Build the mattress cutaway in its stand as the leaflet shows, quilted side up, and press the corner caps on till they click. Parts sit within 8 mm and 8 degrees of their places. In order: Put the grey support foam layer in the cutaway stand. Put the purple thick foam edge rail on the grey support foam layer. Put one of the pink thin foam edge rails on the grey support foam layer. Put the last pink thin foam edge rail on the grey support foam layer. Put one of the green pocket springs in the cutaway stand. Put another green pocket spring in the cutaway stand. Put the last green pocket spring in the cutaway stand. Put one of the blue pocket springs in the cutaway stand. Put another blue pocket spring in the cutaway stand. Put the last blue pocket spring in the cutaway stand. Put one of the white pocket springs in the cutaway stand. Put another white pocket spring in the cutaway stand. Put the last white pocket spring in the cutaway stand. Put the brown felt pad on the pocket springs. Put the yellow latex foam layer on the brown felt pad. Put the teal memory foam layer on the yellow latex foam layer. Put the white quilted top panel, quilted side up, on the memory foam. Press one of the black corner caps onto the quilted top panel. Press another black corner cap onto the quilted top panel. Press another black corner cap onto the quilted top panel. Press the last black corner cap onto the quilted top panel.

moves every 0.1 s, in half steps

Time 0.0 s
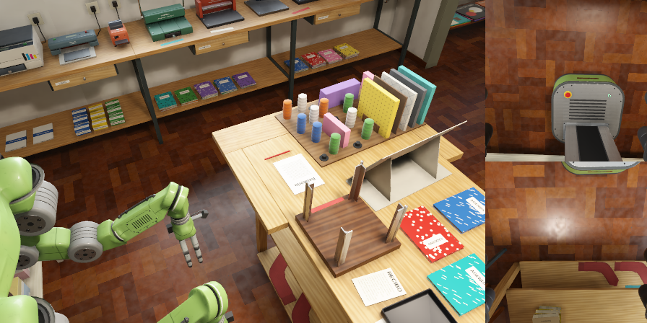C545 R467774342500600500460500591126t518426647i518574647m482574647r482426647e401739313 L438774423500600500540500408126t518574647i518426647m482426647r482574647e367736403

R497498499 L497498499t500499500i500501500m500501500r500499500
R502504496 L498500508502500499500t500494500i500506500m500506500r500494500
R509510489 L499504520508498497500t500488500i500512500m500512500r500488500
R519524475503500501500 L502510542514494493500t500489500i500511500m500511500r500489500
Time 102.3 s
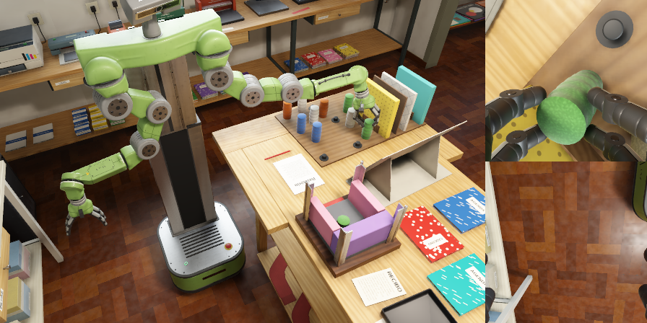C545 R315819480488599492591514539126t518426647i518574647m482574647r482426647e387749526 L632781584532594487413535535033t519524646i518476647m482477647r482523647e537722574

L497498499t500501500i500499500m500501500r500501500
Lt500497499i500506498m500505498r500495498
Lt500494498i500513497m500510497r500490497
Lt500493498i500511497m500509497
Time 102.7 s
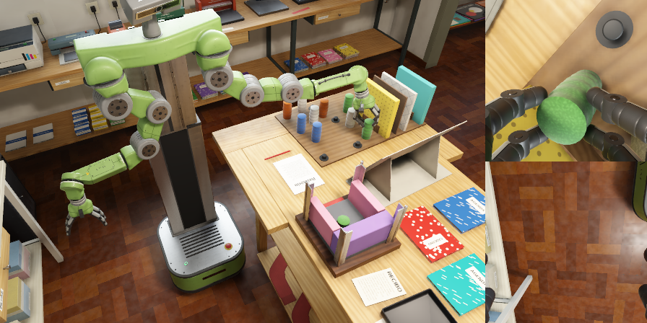C545 R315819480488599492591514539126t518426647i518574647m482574647r482426647e387749526 L632781584532594487413535535031t519524646i518477646m482479646r482523646e537722574

hold
L497496499i500508498m500507498
L497486499
L498470497m500506498
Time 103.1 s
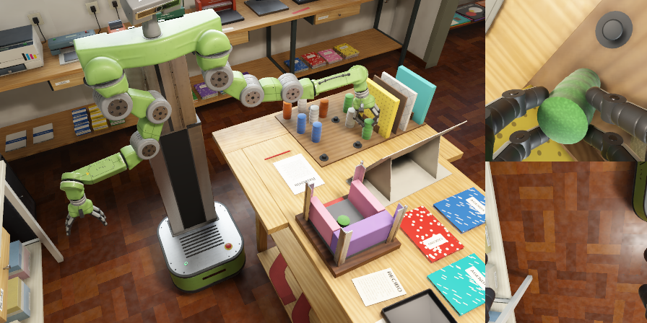C545 R315819480488599492591514539126t518426647i518574647m482574647r482426647e387749526 L632780584532594487413534535030t519523646i518478646m482480646r482522646e537722574

L494444485500504500500
L487424467499510503500
L483414446499514503500i500509497m500507498r500490497
L478418428498516501500t499493498i500511497m500508498r500489497
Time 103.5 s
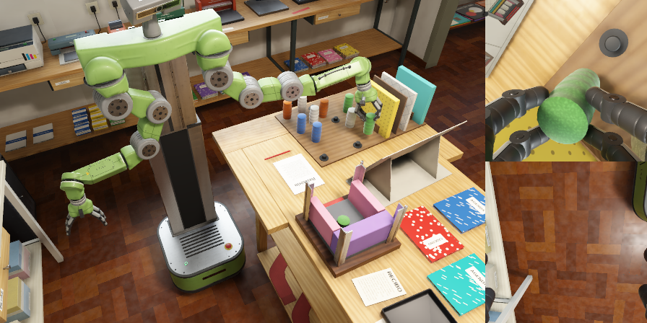C545 R315819480488599492591514539126t518426647i518574647m482574647r482426647e386749526 L631767578531594485415534539029t519523646i518478646m482480646r482521646e536718572

Re501498502 L472424417497516502500t499492498i500512497m500510497r500488496e495488467
L471428411497516502500r500487496
L471432408497516502500
L468438408497518502500t500492497i500512496
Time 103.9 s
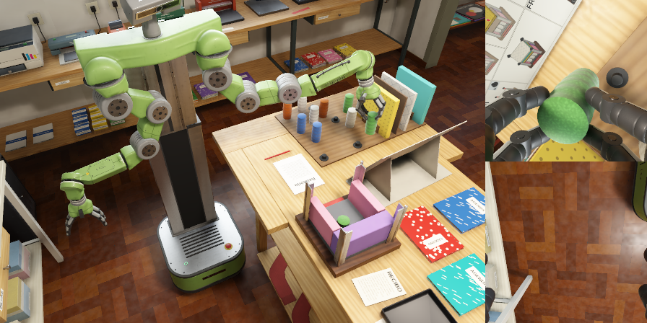C545 R315819480488599492591514539126t518426647i518574647m482574647r482426647e387749526 L625752560529594481419534548029t519523646i518478646m482480646r482521646e534716564

L466438407497518502500
L466440407498516501500
L464440406498516501500
L463442404497516499500
